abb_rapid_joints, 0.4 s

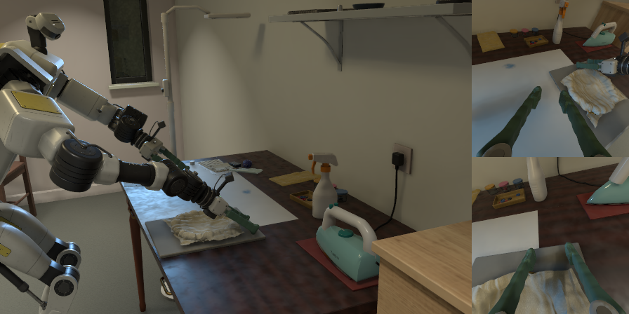R joints 76 59 -67 92 -15 -29 -96, 735 -438 771, 77 6 -63, 8 -100 0, 65. L joints 85 3 -76 102 -40 -76 -80, 577 -155 882, 71 -38 -60, -47 -88 0, 40. Torso joints 376. Camera 334 -1779 1379, 25 93 -27, 96 -27 -3
T_ROB_R: MoveAbsJ [76.0,59.1,-67.2,91.6,-15.2,-28.7,-96.1], vmax, fine, tool0;
T_ROB_R: g_MoveTo 65.0;
T_ROB_L: MoveAbsJ [85.4,2.6,-75.7,102.4,-40.5,-75.9,-80.0], vmax, fine, tool0;
T_ROB_L: g_MoveTo 39.7;
Set_torso [375.5];

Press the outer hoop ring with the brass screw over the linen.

T_ROB_R: MoveAbsJ [76.6,60.8,-66.1,82.4,-16.4,-19.4,-98.0], vmax, fine, tool0;
T_ROB_R: g_MoveTo 65.5;
T_ROB_L: MoveAbsJ [85.4,2.4,-75.7,102.2,-40.5,-75.8,-80.0], vmax, fine, tool0;
